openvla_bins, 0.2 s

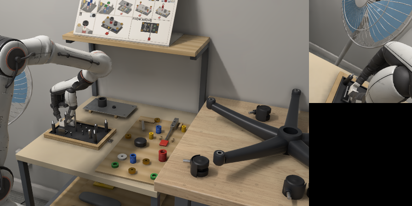R -365 59 1489, -14 90 40, -89 -29 35, 8, tips 22 45 177, 22 85 178, 10 64 89, -14 60 80, -31 59 72. Base. Camera 785, 1 -90 -44

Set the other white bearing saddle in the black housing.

128 128 128 129 126 128 0 128 128 128 128 128 128 128 128 128 128 128 128 128 128 128 128 128 128
